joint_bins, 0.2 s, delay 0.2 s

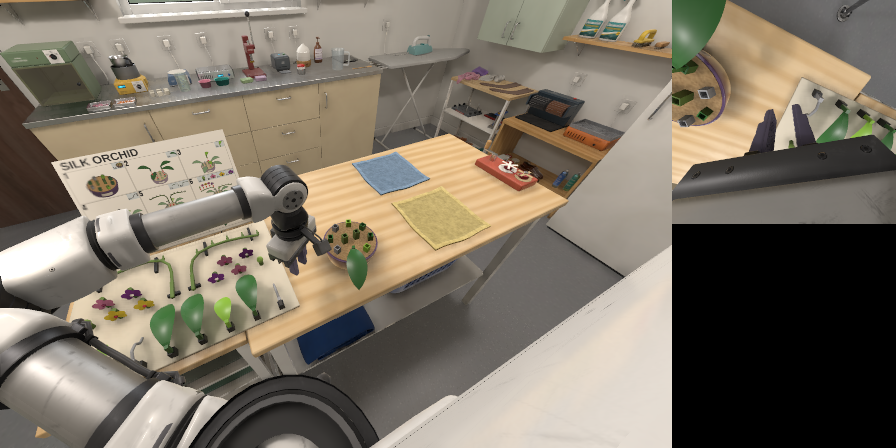R joints -49 102 86 131 79 85 62, 585 -108 124, 1 0 -100, -60 80 -1, 24. Torso joints 664. Base. Camera 242 -36 607, 62 -31 -72, -45 -89 0

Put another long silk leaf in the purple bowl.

104 132 130 134 128 123 76 55 128 128 128 128
